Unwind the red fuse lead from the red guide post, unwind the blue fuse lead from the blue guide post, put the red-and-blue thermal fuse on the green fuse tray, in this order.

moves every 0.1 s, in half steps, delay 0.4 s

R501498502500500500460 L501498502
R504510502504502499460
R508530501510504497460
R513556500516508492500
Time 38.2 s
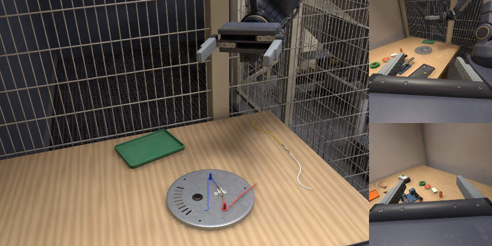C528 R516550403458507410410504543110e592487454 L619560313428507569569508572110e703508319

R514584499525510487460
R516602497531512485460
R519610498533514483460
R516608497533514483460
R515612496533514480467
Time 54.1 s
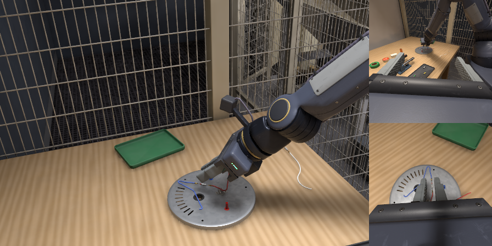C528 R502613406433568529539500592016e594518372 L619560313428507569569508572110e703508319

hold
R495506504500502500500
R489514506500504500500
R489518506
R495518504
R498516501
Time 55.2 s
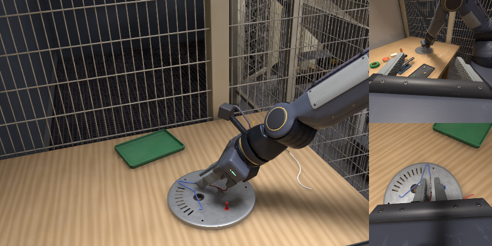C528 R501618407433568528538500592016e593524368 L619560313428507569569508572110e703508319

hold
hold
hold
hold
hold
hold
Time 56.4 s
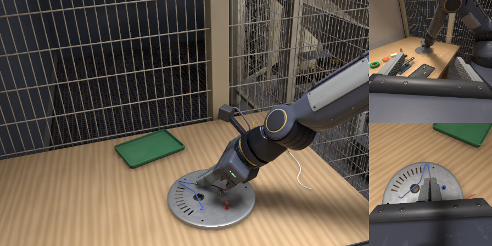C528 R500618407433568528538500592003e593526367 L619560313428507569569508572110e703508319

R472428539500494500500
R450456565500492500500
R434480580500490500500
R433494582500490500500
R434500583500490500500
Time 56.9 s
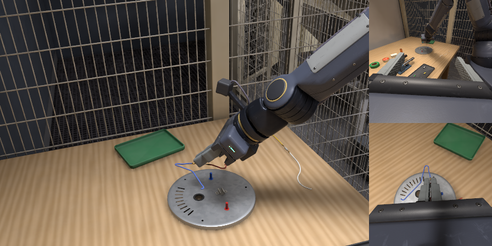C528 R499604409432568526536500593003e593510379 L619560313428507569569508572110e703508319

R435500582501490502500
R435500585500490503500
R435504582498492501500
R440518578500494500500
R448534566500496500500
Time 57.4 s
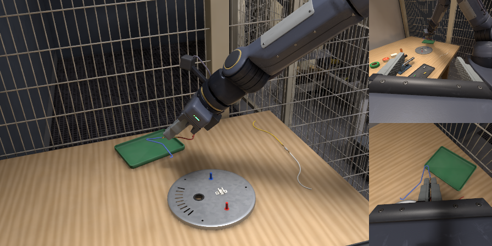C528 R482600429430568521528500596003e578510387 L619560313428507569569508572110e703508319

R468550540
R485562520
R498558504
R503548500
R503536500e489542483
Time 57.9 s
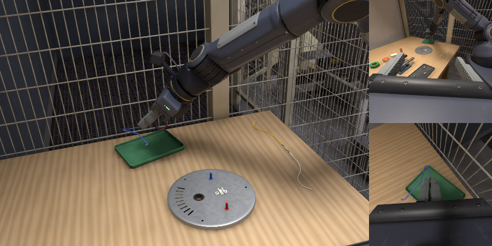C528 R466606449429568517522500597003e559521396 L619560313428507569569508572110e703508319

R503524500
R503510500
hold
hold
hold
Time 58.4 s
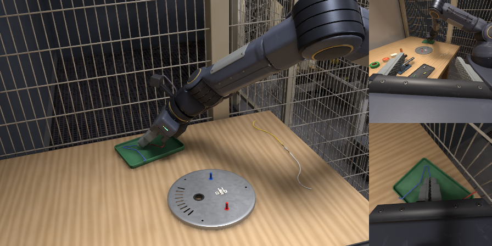C528 R465620450429568517522500597003e552536393 L618560313428507569569508572110e703508319

hold
R501500502500500500517
hold
hold
hold
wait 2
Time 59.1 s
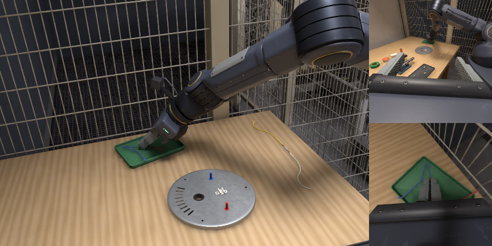C528 R465620450429568517522500597003e552537393 L619560313428507569569508572110e703508319

hold
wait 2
R503498500
R503490500
R506476501
R514456499500500500540
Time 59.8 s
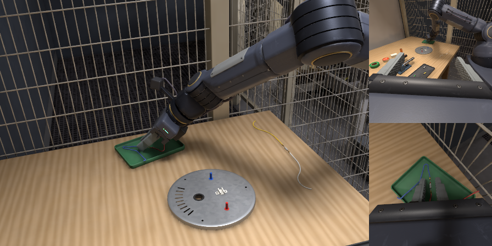C528 R465620450429568517522500597020e551537393 L618560313428507569569508572110e703508319

R529438494
R542428491e547430497
R554428489e556430495
R554436489e556434498
R549446490
R538460492
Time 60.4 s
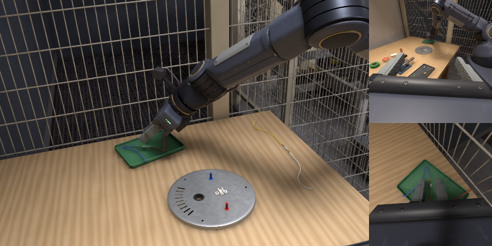C528 R468612449429568517522500597020e556528394 L618560313428507569569508572110e703508319

R527474496
R517486499
hold
R501498502
hold
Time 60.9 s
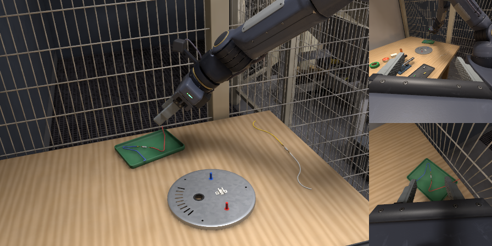C528 R481596446429568516522500598060e571511394 L619560313428507569569508572110e703508319

hold
hold
hold
hold
hold
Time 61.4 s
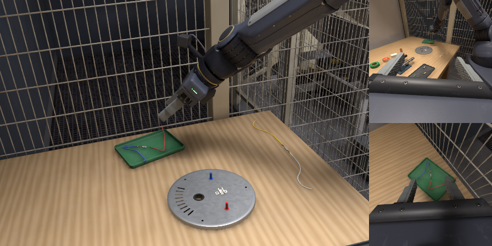C528 R482595446429568517522500597060e571510394 L618560313428507569569508572110e703508319

hold
hold
hold
hold
hold
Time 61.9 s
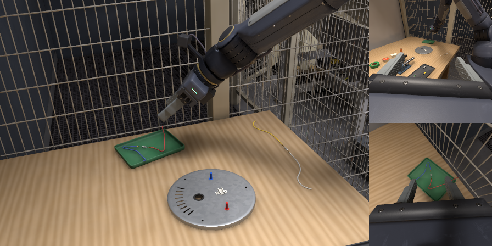C528 R482595446429568517522500597060e571510394 L619560313428507569569508572110e703508319

done
